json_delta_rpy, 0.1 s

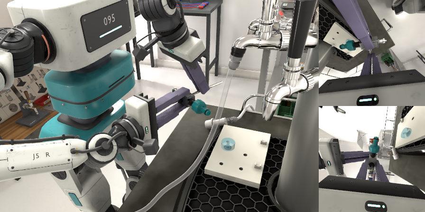R 391 -53 1053, 26 97 -1, 0 -1 -100, 26. L 419 1 1062, 22 40 -89, -88 48 0, 5. Base. Camera 652 -597 1417, -44 72 -54, 87 48 -7

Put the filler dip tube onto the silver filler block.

{"right": {"grip": 0.00}, "left": {"position": {"x": -1.5, "y": -2.4, "z": 0.1}, "grip": 0.00}}
